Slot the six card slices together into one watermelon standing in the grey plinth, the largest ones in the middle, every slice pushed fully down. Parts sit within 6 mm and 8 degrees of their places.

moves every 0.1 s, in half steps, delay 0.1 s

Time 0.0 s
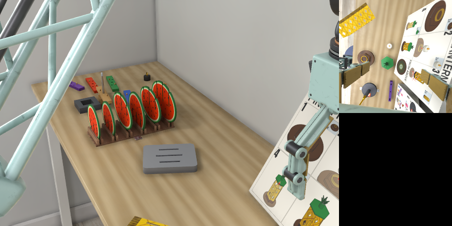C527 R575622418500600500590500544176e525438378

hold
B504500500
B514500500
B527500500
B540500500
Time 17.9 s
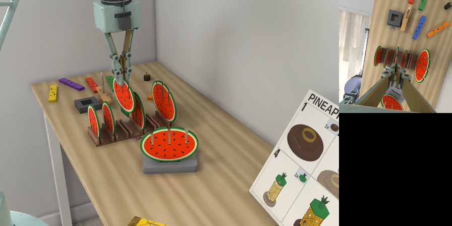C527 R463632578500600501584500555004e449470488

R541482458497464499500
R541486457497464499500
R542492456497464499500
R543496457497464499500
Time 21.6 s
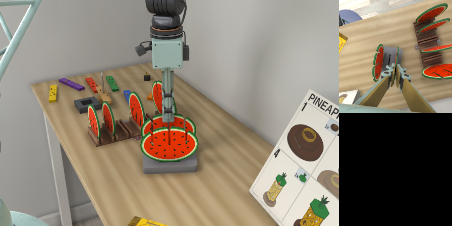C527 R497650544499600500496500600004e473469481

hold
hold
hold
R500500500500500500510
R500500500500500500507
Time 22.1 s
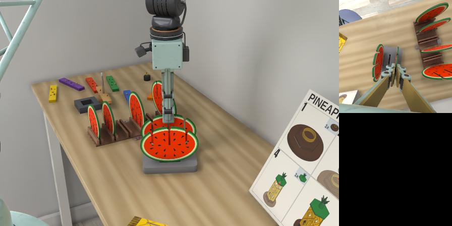C527 R497650544500600500496500600004e473469481

hold
hold
R500490500
R500474500
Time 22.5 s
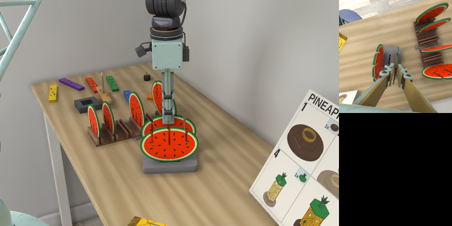C527 R497650544499600500496500600013e473469481

R500450500500500500513
R500430500
R499424512500506500500
R498434530500518500500
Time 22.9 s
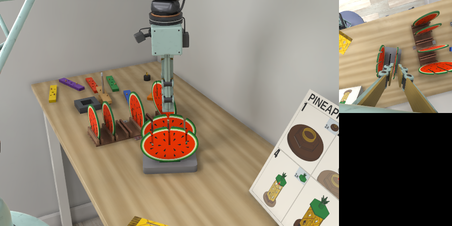C527 R497638545500600501497499600022e471463476

R497452547498528501500
R496466554498534501500
R496478558498536501500
R497484560500536500500
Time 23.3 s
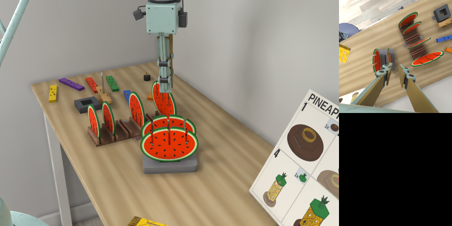C527 R496627556500600500522500598026e468461476

R497488560500536500500
R495492561502536499500
R495498564502536499500
R495500561502536499500
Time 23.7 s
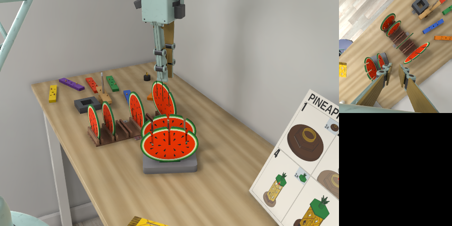C527 R495625570500600499548501588026e466468482

R497504560503536501500
R495506561503536501500
R496510563502536499500
R495514561504536498500
